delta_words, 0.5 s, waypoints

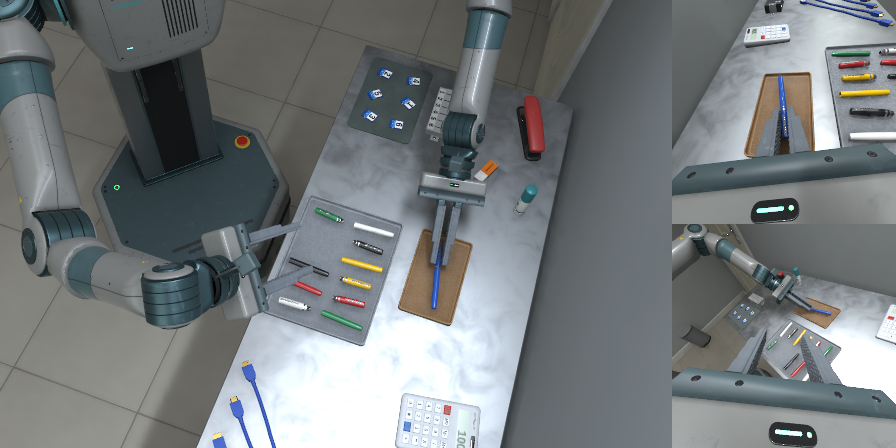R -7 975 461, 61 58 54, 31 46 -83, 60. L 279 1236 574, -12 59 -80, -99 0 15, 12. Camera 1263, 5 89 46, 100 -6 0

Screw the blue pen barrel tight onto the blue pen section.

R right 0 tipaway 0 L down 2 tipaway 0 close 12
